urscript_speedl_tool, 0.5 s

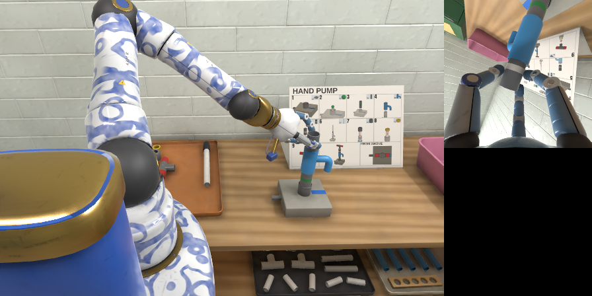R 241 443 738, 77 55 32, -33 -8 94, 34, tips 0 -36 150, 15 10 150, -17 13 149. Base. Camera 1442, -1 54 84, 100 1 0

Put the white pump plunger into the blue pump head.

speedl(in_tool([-0.010, 0.004, -0.043, 0.00, 0.00, 0.00]), a=5)
rq_move(133)
set_thumb([0.000, -0.016, -0.006])
set_index([0.037, 0.020, -0.006])
set_middle([-0.034, 0.013, -0.003])
set_base([0.000, 0.000, 0.000])
